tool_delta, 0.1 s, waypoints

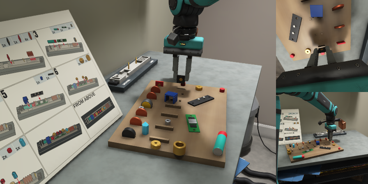R 136 301 813, 0 100 0, -96 0 29, 25. Camera 358, 0 40 92, 100 -1 0

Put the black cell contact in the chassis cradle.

R507629454500500500495
